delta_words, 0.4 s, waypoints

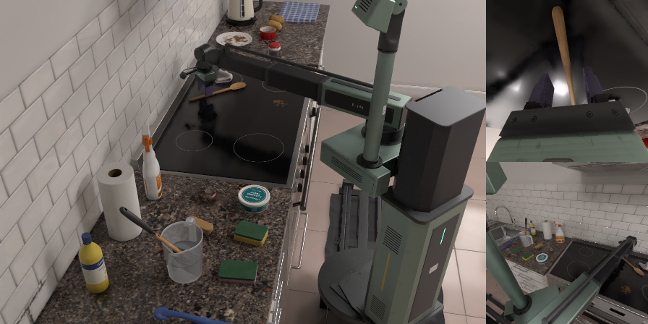R -181 1175 2169, 0 100 1, -53 -1 85, 52. Base. Camera 1206, -1 59 81, 100 1 0

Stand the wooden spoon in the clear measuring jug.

R down 22 B500500500
